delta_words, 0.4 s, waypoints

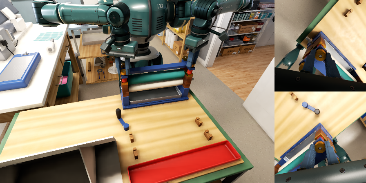R -58 329 506, 1 100 0, -96 1 27, 25. L 235 329 566, 0 100 0, -71 0 -71, 25. Base. Camera 548, 0 66 75, 100 1 0

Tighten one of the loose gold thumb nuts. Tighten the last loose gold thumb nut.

R right 1 cw 55 close 13 L left 1 up 1 near 2 cw 54 close 12 B500500500
